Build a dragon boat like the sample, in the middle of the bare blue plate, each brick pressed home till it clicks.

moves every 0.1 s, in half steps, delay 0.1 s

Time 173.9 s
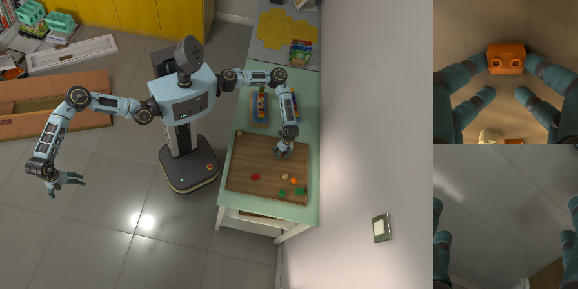C560 R347779348500600500588500548112t519434631i519566631m481566631r481434631e367713421 L614830424503599488596501527026t519521630i519479631m481492626r481507627e595753501

L500484502t500477490i500536480m500522487r500478486
L501468506t500477490i500535481m500518489r500481489
L504448520500502500500t500478492i500534483m500517491r500483491
L510436539t500479492i500532484m500515492r500484491
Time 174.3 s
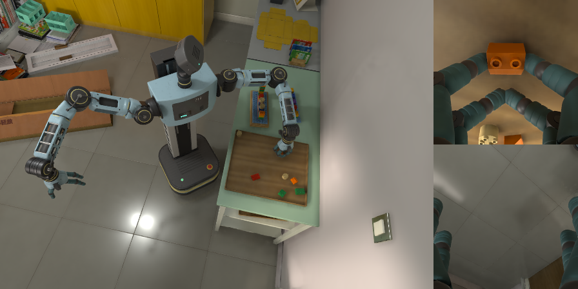C560 R347779348500600500588500548112t519434631i519566631m481566631r481434631e367713421 L614826425503599488596500527025t519521630i519480631m481494625r481505626e595752503

L519434575500504500500t500480493i500531485m500515493r500485492
L526444604500506500500t500481493i500530486m500513493r500487492
L530460628502508500500t500482494i500529488m500512494r500488494
L533472640502510500500t500483494i500527488m500511494r500489494
